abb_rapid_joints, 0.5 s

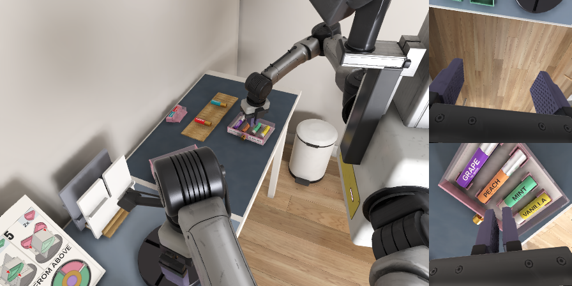R joints 80 85 -99 132 69 -78 -71, 340 -407 72, 6 -10 -99, -85 -52 0, 9. L joints 122 63 -94 119 -66 103 40, 401 299 364, 2 0 -100, -32 -95 -1, 94. Torso joints 368. Base. Camera 322 538 834, 13 -72 -68, -99 -16 -1
T_ROB_R: MoveAbsJ [79.5,85.4,-99.4,132.1,69.1,-78.0,-71.4], vmax, fine, tool0;
T_ROB_R: g_MoveTo 9.4;
T_ROB_L: MoveAbsJ [121.6,62.6,-94.3,119.0,-66.3,102.9,40.1], vmax, fine, tool0;
T_ROB_L: g_MoveTo 94.0;
Set_torso [367.9];
Set_base [0.0,0.0,0.0];

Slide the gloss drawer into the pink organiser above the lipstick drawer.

T_ROB_R: MoveAbsJ [84.6,82.0,-103.7,126.9,74.6,-74.9,-94.8], vmax, fine, tool0;
T_ROB_R: g_MoveTo 9.7;
T_ROB_L: MoveAbsJ [121.7,62.6,-94.3,118.9,-66.2,103.0,40.1], vmax, fine, tool0;
